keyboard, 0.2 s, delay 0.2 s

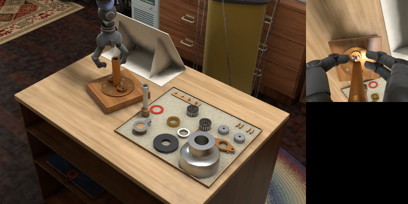R -188 1053 1598, 0 100 1, 92 0 39, 40, tips 0 -32 159, 15 31 160, -15 31 160. Base. Camera 1175, 0 62 78, 100 0 0

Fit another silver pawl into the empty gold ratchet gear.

> d20 r35 s7 q2 x17 thumb 0 -4 -2 index 0 2 -1 middle 0 2 -1
